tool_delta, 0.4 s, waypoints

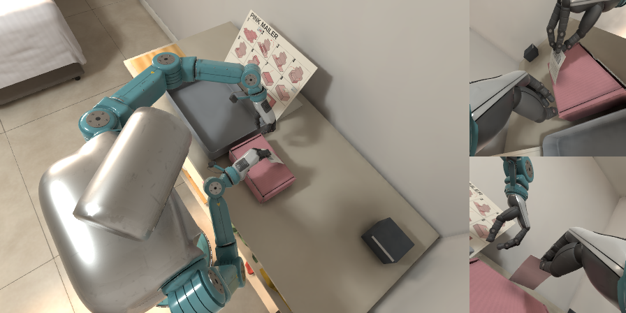R 178 798 418, 72 50 47, 42 -86 27, 0, tips 13 39 123, 18 48 125, 4 51 125. L 180 830 550, 0 100 0, -74 0 67, 12, tips 15 -33 124, 21 -60 126, 4 -60 125. Base. Camera 1767, 8 89 45, 100 -9 0

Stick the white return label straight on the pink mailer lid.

R499500500500500500500t505516494i501488495m500495497 L499501500500500500499t500500500i500500499m500500500 B500500500
